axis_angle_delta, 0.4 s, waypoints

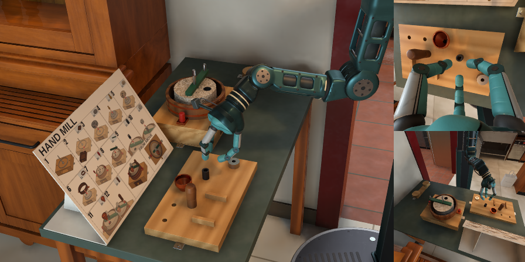R 510 82 908, 37 7 -93, -66 -68 -31, 34, tips 0 -25 152, 22 13 153, -22 13 152. Base. Camera 504 1232 1785, 3 -82 -57, -100 0 -6

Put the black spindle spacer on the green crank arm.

position: 2.1 0.4 -3.9; rotation: -0.17 0.99 0.01 20.6; gripper: 3.4; thumb: 0.0 0.0 0.0; index: 0.0 0.0 0.0; middle: 0.0 0.1 0.0
base: 0.0 0.0 0.0
